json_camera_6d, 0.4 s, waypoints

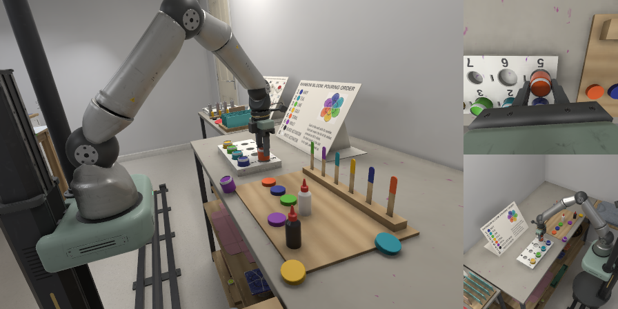R 117 -14 958, 11 94 33, 35 27 -90, 43. Base. Camera 383, -11 -94 -33
{"arm": {"position": [0.117, -0.014, 0.958], "rotation": [0.930, -0.214, 0.299, 0.351, 0.275, -0.895], "gripper": 0.043}, "base": [0.000, 0.000, 0.000]}

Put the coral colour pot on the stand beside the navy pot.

{"arm": {"position": [0.117, -0.007, 0.961], "rotation": [0.930, -0.216, 0.299, 0.351, 0.275, -0.895], "gripper": 0.030}, "base": [0.000, 0.000, 0.000]}
